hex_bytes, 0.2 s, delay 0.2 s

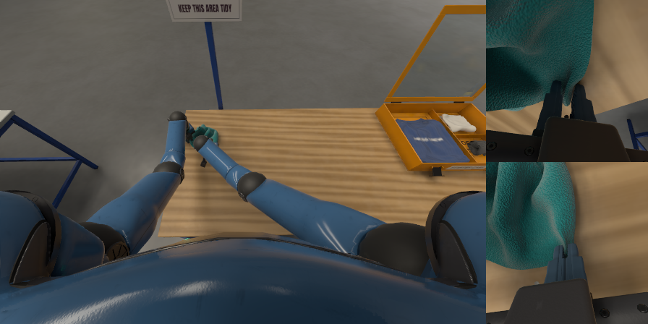R -171 763 522, 2 88 47, 100 0 -4, 4. L -323 772 600, -9 97 23, -74 9 -67, 16. Base. Head 0 60. Camera 788, 0 87 50, 100 0 0

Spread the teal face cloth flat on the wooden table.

800800800800800800F968087E37FF8077FB7FEF08800800800800800
